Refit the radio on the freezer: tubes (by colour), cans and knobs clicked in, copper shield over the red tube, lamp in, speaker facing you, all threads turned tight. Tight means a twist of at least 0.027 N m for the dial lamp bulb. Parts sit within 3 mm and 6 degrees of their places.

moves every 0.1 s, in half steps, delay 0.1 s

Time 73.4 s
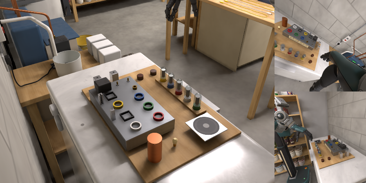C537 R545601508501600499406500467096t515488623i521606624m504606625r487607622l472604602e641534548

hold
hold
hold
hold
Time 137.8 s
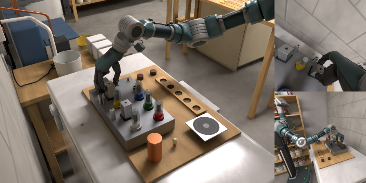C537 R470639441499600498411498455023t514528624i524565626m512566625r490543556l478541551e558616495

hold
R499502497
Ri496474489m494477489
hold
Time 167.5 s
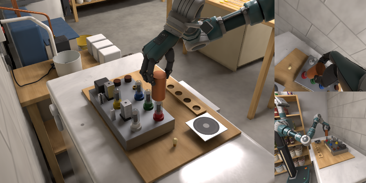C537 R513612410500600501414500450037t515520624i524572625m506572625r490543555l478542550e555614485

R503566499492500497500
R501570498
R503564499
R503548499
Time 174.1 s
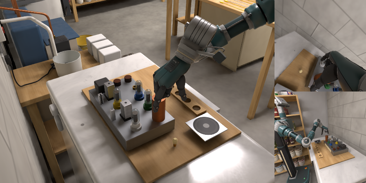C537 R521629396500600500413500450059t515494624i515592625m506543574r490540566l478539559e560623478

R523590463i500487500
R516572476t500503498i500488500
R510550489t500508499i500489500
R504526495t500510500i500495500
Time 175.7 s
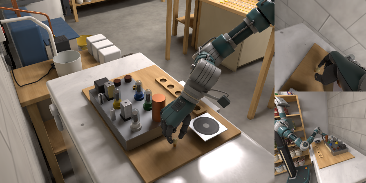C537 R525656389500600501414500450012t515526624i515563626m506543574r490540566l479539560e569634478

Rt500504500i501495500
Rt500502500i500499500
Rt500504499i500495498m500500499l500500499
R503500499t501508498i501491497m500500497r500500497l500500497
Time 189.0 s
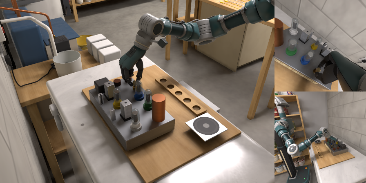C537 R492644453506600500414506450007t516530624i516559626m506545570r490541562l479541555e570623514

Rt493499500i506501500
Rt489503500i511497500
Rt488506500i511495500
Rt493507500i507493500
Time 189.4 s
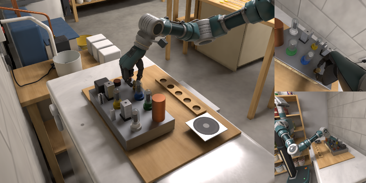C537 R492644452507600501414506450010t509528624i522561626m506545570r490541562l479541555e570623513

Rt500508499i500492499
Rt506510499i495490498
Rt508510499i494490497
Rt508505500i496494498
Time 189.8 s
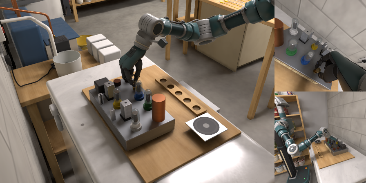C537 R492644452507600501414506450000t504536624i527553625m506545570r490541562l479541555e570623513

Rt508504499i496494497
Rt508505498
R503500499t509506498i496493497
Ri496493497
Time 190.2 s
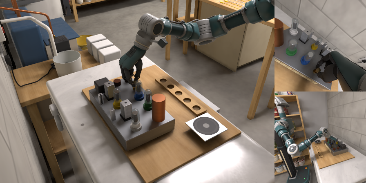C537 R492644452507600500414506450000t507535624i524554626m506545570r490541562l479541555e570623513

Rt509507497i495493496
Rt509508497
Rt508509497i497491497
hold
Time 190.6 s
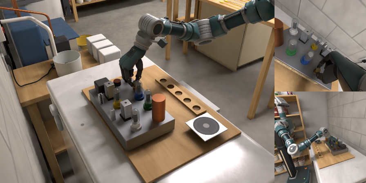C537 R492644452507600500414506450004t512532624i518557625m506545570r490541562l479541555e570623513

Rt502499500i499502500
Rt501496500i499505500
Rt500496500i500505500
Rt496497500i504502500
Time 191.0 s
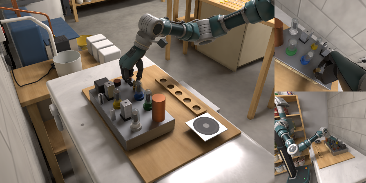C537 R492644453506600500414506450008t515530624i516559626m506545570r490541562l479541555e570623513

Rt490501500i509499500
Rt488505500i512495500
Rt491507499i509494499
Rt497508499i503493499
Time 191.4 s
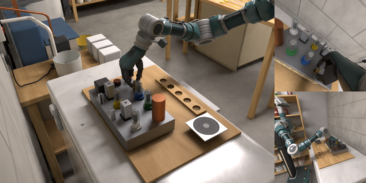C537 R492644452507600501414506450009t507529624i524560626m506545570r490541562l479541555e570623513

Rt504509499i497491498
Rt508510499i494490498
Rt508505500i495493498
Rt508505500
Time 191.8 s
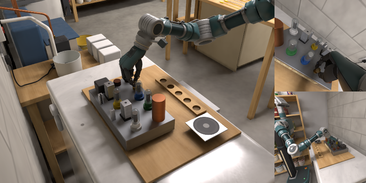C537 R492644452507600500414506450000t505537624i526552625m506545570r490541562l479541555e570623513

Rt508505499i496494497
Rt509506498i496494497
Ri496494497
Rt509507497i496493496
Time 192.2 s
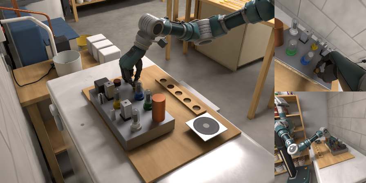C537 R492644452507600500414506450001t507534624i523555626m506545570r490541562l479541555e570623513

Rt509508497i496492497
Rt509509497
hold
Rt503500500i498501500
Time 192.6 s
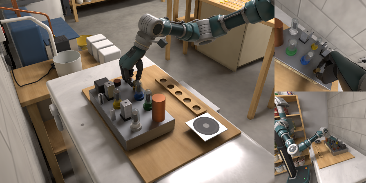C537 R492644453507600500414506450005t513531624i517557626m506545570r490541562l479541555e570623513

Rt502497500i499504500
Rt501496500i499505500
R503500499t498497499i502503499
Rt492499500i507500500
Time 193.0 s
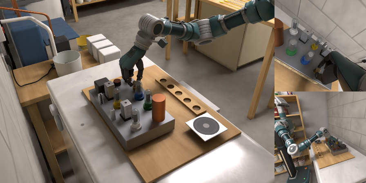C537 R492644452507600500414506450009t516529624i516560626m506545570r490541562l479541555e570623513

Rt488503500i511497500
Rt488506500i511494500
Rt494507499i505493499
Rt502509499i499492498
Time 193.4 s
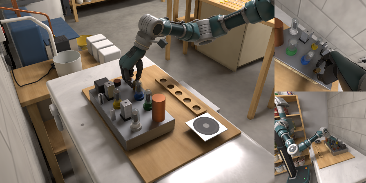C537 R492645452507600501414506450007t505530624i527559626m506545570r490541562l479541555e570623513

Rt507510499i494490498
Rt508509499i495491498
Rt508505500i496494498
Rt508505499
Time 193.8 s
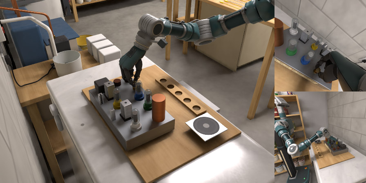C537 R492644452507600500414506450000t505536624i526553626m506545570r490541562l479541555e570623513

Rt509505499i496494497
Rt509506498i495494497
Rt509506498
Rt509508497i495492496
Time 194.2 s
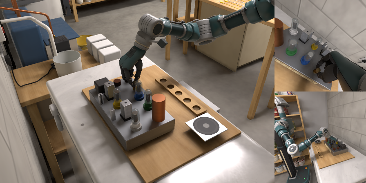C537 R492644452507600500414506450001t508534624i523555626m506545570r490541562l479541555e570623513

Rt509509497
Rt508510497i498491497
hold
Rt502498499i499502500
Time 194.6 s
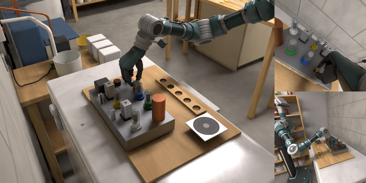C537 R492645453507600500414506450005t515531624i517557625m506545570r490541562l479541555e570623513

Rt501495500i499505500
Rt499496500i500505500
Rt494498500i505502500
Rt489502500i510498500
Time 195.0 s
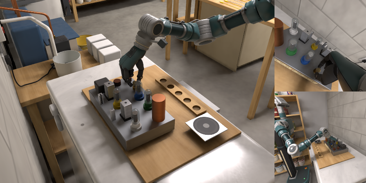C537 R492645452507600500414506450010t516528624i516561626m506545570r490541562l479541555e570623513

Rt487506500i511495500
Rt492507500i508494500
Rt499508499i502493499
Rt505509499i496490498
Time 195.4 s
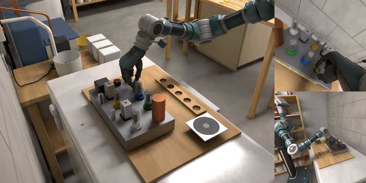C537 R492645453507600501414506450005t503532624i528557626m506545570r490541562l479541555e570623513

Rt508510499i494489497
Rt508505500i495493498
Rt508504499
Rt508504499i496494497
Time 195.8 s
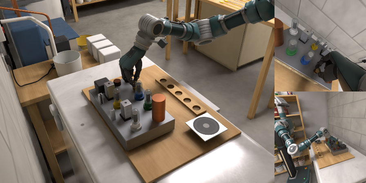C537 R492644452507600500414506450000t505537624i525553626m506545570r490541562l479541555e570623513

Rt509506498i496494497
R504500499i495493496
Rt509508497
Rt509508497i497492496
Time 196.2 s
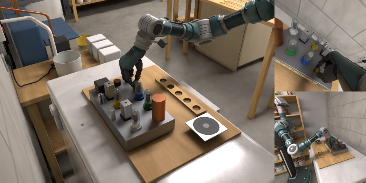C537 R492645452507600500414506450002t509533624i521556626m506545570r490541562l479541555e570623513

Rt508509497i498491497
Rt507510497
Rt503499500i498501500
Rt502496500i499504500
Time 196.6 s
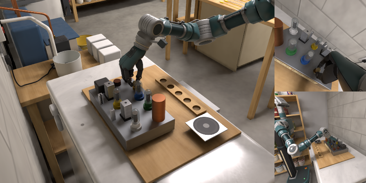C537 R492645453506600500414506450005t515532624i517558626m506545570r490541562l479541555e570623514

Rt500495500i499504500
Rt496497500i503503500
Rt491500500i508500500
Rt488505500i512496500
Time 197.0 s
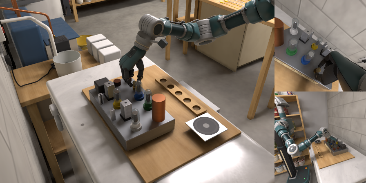C537 R493645452507600501414506450011t515527624i516561626m506545570r490541562l479541555e570623513

Rt489507499i510494499
Rt496507499i504493499
Rt503508499i498491498
Rt508510499i495490498
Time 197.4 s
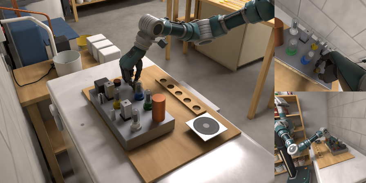C537 R492645452507600501414506450004t503532624i528557625m506545570r490541562l479541555e570623513

Rt509506500i495493498
hold
Rt508505499i496494497
Rt508506498i496494497
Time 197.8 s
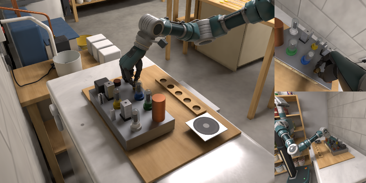C537 R492645452507600500414506450000t506536624i525553626m506545570r490541562l479541555e570623513

Rt508506498i495493497
Rt509507498i495493497
Rt509508497
Rt509509497i497492497
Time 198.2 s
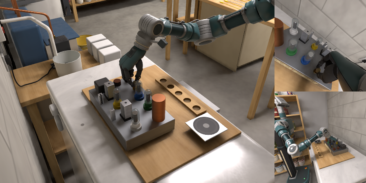C537 R492645452507600500414506450003t510533624i521556626m506545570r490541562l479541555e570623513

hold
Rt503500500i497500500
Rt502497500i499503500
Rt501496499i499505499
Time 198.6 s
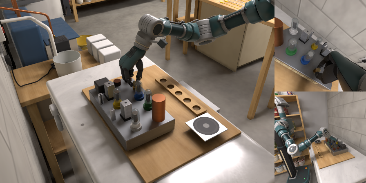C537 R492645453506600500414506450005t515531624i516557626m506545570r490541562l479541555e570623514

Rt498497499i501503499
Rt493499500i506501500
Rt488503500i510497500
Rt488506500i512494500
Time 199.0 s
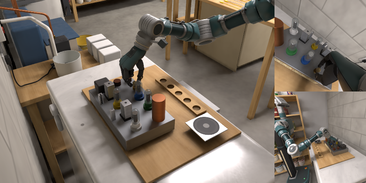C537 R492645453507600501414506450011t514527624i518562625m506545570r490541562l479541555e570623514

Rt493507500i507494500
Rt500508500i500493499
Rt506509499i495490498
Rt508509498i494490497
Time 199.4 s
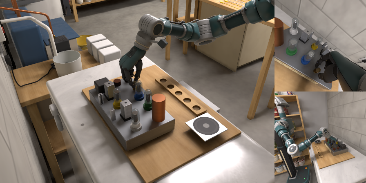C537 R492645453507600501414506450000t503535624i528555625m506545570r490541562l479541555e570623513

Rt508505499i496493498
Rt508504499
Rt509505499i496494497
hold
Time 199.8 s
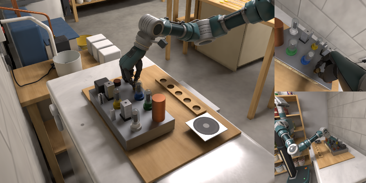C537 R492645452507600500414506450000t506536624i525553626m506545570r490541562l479541555e570623513

Rt509506498i495493496
Rt510507497i496493496
Ri496492497
Rt508509497i497491497
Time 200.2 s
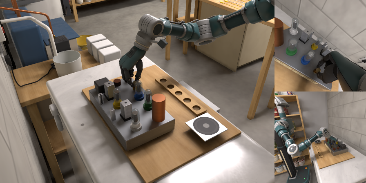C537 R492645452507600500414506450003t510533624i520557626m506545570r490541562l479541555e570623513

Rt507510497
Rt502498500i498501500
Rt501495500i499504500
Rt500495500i500504500
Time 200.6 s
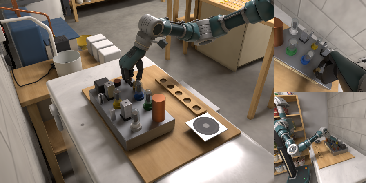C537 R492645453506600500414506450005t516531624i516558626m506545570r490541562l479541555e570623514

R503500499t495497500i504502500
Rt490502500i509499500
Rt487506500i512496500
Rt491507499i509494499
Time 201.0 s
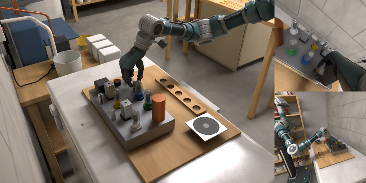C537 R492645453507600501414506450011t511527624i520561626m506545570r490541562l479541555e570623514

Rt497507500i503493499
Rt504509499i497491498
Rt508510499i494490497
Rt509506499i495493498
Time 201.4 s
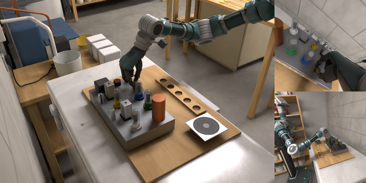C537 R492645453507600501414506450000t504536624i527553625m506545570r490541562l479541555e570623513

hold
Rt508505499i496494498
Rt509505499i496493497
Rt509506498i496493497
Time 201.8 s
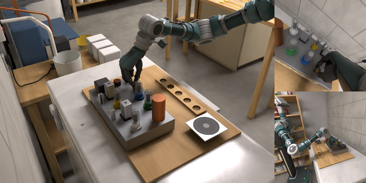C537 R492645452507600500414506450000t507535624i524554626m506545570r490541562l479541555e570623513

Rt509507497i496493496
Rt509508497i496492496
Ri497491497
Ri498491497
